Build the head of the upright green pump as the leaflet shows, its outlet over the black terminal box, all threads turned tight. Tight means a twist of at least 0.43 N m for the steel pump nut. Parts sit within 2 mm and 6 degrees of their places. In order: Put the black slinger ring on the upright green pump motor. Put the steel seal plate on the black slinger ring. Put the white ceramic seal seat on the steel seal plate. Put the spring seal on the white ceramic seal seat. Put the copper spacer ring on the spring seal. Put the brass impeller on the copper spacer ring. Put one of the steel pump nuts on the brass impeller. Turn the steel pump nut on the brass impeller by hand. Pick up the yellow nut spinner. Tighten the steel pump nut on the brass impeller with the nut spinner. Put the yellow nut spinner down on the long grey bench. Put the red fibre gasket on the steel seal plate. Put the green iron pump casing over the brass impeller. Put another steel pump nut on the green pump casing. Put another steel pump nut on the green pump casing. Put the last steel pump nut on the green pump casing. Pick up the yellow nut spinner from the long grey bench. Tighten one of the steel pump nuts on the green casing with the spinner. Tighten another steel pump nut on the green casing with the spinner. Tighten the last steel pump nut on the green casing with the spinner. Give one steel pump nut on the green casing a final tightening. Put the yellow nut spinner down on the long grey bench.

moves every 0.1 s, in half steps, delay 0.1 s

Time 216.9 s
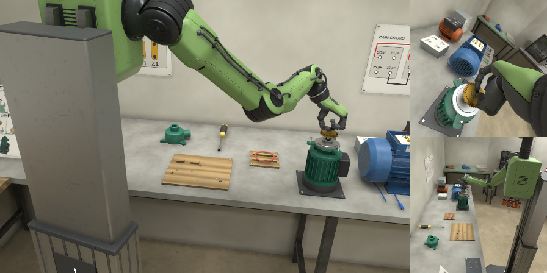C527 R608640526500600500599500484000t511537607i524553609m507545574r490541566e537592471

R499502502t506505497i496495497
Rt506506497i497495497
Rt506506497i498495497
Ri500495497
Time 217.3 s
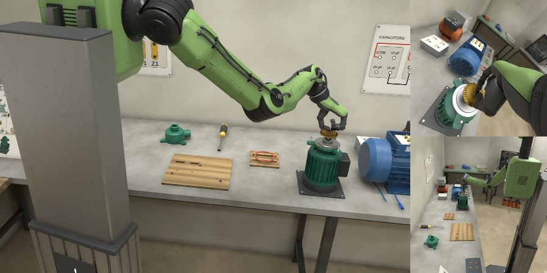C527 R608640526500600500599500484000t514534607i520554609m507545574r490541566e537592471

Rt503500499i500501500
R499502502i499503500
Rt502498499i499505500
Rt500498499i500505500
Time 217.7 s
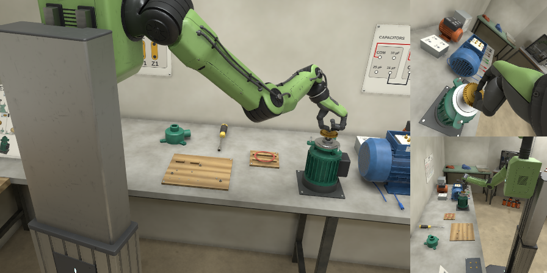C527 R608640526500600500599500484001t517534607i519556609m507545574r490541566e537592471

Rt496499500i504502500
Rt492501500i507499500
R501498498t491502500i508496500
R501500498t494503500
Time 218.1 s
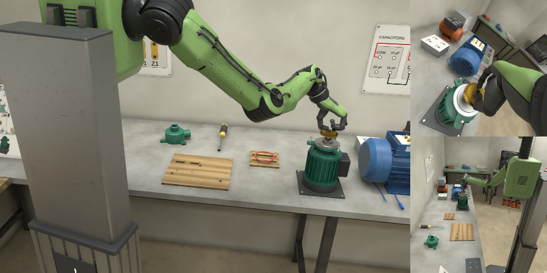C527 R608640527500600500599500484004t514533606i522559609m507545574r490541566e537592471

Rt499504500i500495499
Rt503506499i496493498
Rt505507498i495492497
Rt505504499i497495498
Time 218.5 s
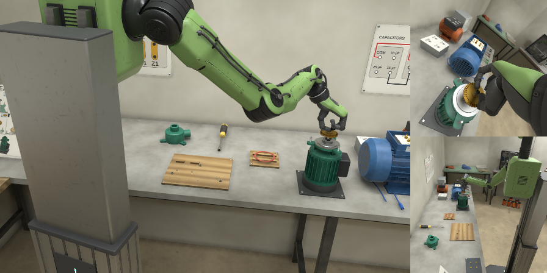C527 R608640526500600499599500484000t509537606i525552608m507545574r490541566e537592471

hold
Rt506504498i497495497
Ri496495497
R497500503t506504497
